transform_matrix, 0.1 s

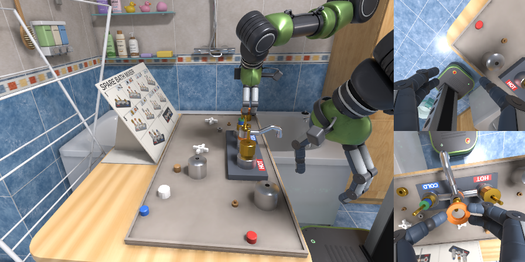R 522 1 163, 0 0 -100, 4 100 0, 32, tips 0 -28 129, 12 21 131, -12 21 130. L 412 294 143, 0 0 -100, 61 -79 0, 74, tips 0 46 145, 12 -45 146, -12 -45 147. Base. Camera 603 650 406, 11 -90 -43, -99 -11 -3
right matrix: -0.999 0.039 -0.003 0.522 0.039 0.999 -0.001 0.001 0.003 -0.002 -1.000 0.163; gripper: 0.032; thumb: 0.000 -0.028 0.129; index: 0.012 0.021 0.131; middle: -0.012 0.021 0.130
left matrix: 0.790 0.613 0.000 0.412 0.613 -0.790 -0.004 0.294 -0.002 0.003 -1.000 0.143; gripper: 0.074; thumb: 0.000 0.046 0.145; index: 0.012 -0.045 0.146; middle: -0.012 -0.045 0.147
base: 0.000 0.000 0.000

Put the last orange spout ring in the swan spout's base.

right matrix: -0.999 0.041 -0.001 0.529 0.041 0.999 0.001 0.001 0.001 0.000 -1.000 0.164; gripper: 0.018; thumb: 0.000 -0.027 0.128; index: 0.012 0.019 0.130; middle: -0.012 0.019 0.129
left matrix: 0.790 0.613 0.001 0.419 0.613 -0.790 -0.003 0.295 -0.001 0.003 -1.000 0.143; middle: -0.012 -0.046 0.146
base: -0.004 0.000 0.000
